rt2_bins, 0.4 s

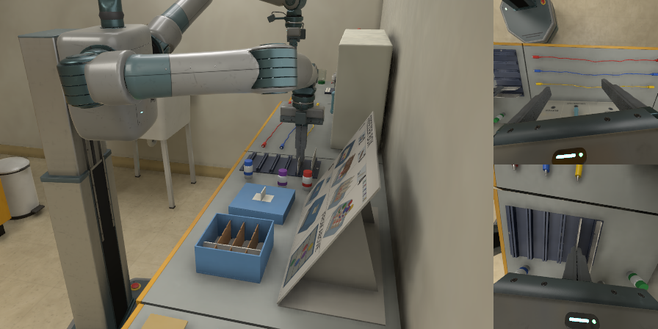R 587 63 46, 0 0 -100, 98 -17 0, 0. L 560 448 242, 0 0 -100, 0 100 0, 128. Base. Camera 520 -1123 539, -8 91 -40, 100 8 -1

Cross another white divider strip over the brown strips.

0 128 128 168 128 128 128 254 128 128 128 128 128 128 0 128 128 128
